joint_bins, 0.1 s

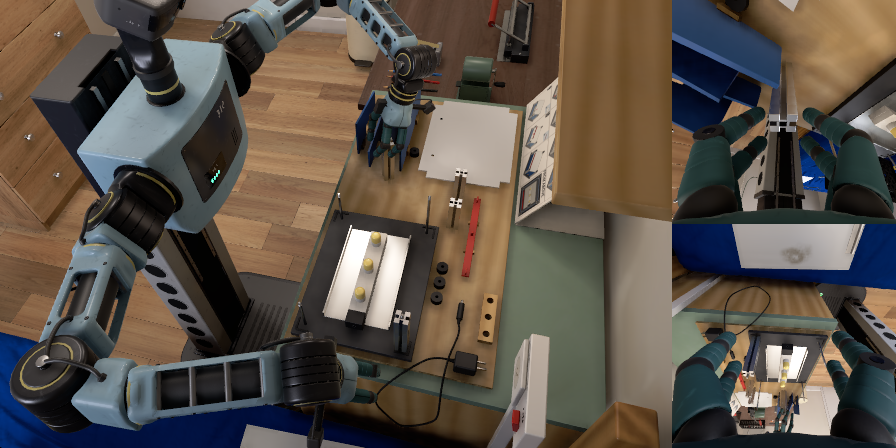R joints 124 76 -119 99 -64 88 15, 442 -347 1006, -3 32 -95, -100 -9 0, 100, tips 18 -58 131, 19 58 131, -19 58 131, -19 -58 131. L joints 112 64 -120 111 -65 84 -21, 377 249 927, -30 -16 -94, 48 -88 0, 38, tips 18 27 131, 19 -27 131, -19 -27 131, -19 27 131. Torso joints 671. Base. Camera 588 -615 1793, -23 56 -79, 96 27 -9

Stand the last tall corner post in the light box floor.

128 128 128 128 128 128 128 227 128 128 128 128 128 128 128 128 128 128 128 128 128 127 128 127 128 128 128 86 128 128 128 128 128 128 128 128 128 128 128 128 128 128 128 128
